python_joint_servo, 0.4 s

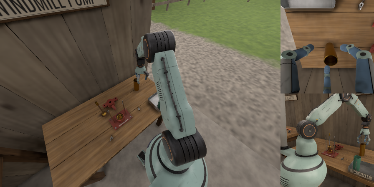R joints 25 42 81 3 52 -87, 521 -250 182, -1 0 -100, 50 87 -1, 80, tips 0 -49 147, 41 24 146, -42 24 146. Torso joints 292. Base. Camera 29 162 796, 47 -39 -79, -64 -77 0
arm.servo_j([0.436, 0.734, 1.407, 0.055, 0.900, -1.516])
arm.gripper.move(0.080)
arm.move_thumb(0.000, -0.049, 0.147)
arm.move_index(0.041, 0.024, 0.146)
arm.move_middle(-0.042, 0.024, 0.146)
torso.move(0.292)
base.move(0.000, 0.000, 0.000)

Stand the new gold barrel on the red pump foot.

arm.servo_j([0.399, 0.862, 1.199, 0.052, 0.969, -1.474])
arm.gripper.move(0.081)
arm.move_thumb(0.000, -0.048, 0.147)
arm.move_index(0.042, 0.024, 0.146)
